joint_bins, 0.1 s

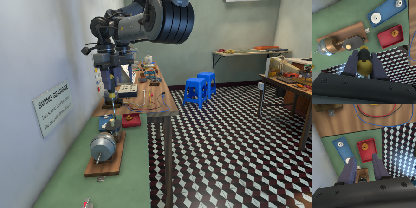R joints 31 47 -75 111 -70 -45 44, 271 -205 207, 0 0 -100, -100 -9 0, 40. L joints 6 3 -62 95 55 -99 159, 300 -19 228, -1 0 -100, -46 -89 0, 30. Torso joints 729. Base. Camera 120 704 409, 1 -94 -35, -100 1 -4

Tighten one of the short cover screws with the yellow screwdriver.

128 128 128 128 128 128 128 109 126 127 130 127 125 130 123 1 128 128 128 128
